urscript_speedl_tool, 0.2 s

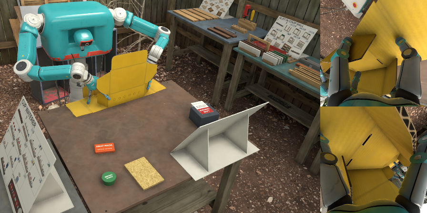R -242 884 1445, 54 75 39, 63 -66 41, 126, tips 0 -105 99, 105 0 99, 0 104 100, -105 0 99. L -34 900 1604, -36 88 -30, 68 47 56, 112, tips 0 67 123, 67 0 125, 0 -57 126, -69 0 123. Base. Camera 1706, 5 55 83, 100 -9 0

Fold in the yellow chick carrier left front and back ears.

speedl(in_tool([0.000, 0.000, 0.000, 0.00, 0.00, 0.00]), a=5) # right
rq_move(0) # right
set_thumb([0.000, 0.000, 0.000]) # right
set_index([0.000, 0.000, 0.000]) # right
set_middle([0.000, 0.000, 0.000]) # right
set_ring([0.000, 0.000, 0.000]) # right
speedl(in_tool([-0.008, 0.001, -0.022, -0.05, 0.02, 0.00]), a=5) # left
rq_move(42) # left
set_thumb([0.000, 0.000, 0.000]) # left
set_index([0.000, 0.000, 0.000]) # left
set_middle([0.000, 0.000, 0.000]) # left
set_ring([0.000, 0.000, 0.000]) # left
set_base([0.000, 0.000, 0.00])
